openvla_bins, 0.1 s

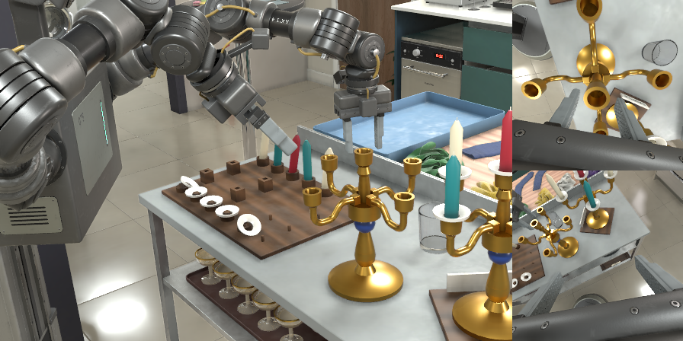R 24 -61 1084, 62 57 54, 36 41 -84, 110. L 230 -55 1507, 9 92 39, 98 -16 15, 54. Camera 889, -7 -92 -39

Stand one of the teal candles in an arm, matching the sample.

128 128 128 128 128 128 255 125 117 137 131 139 128 125
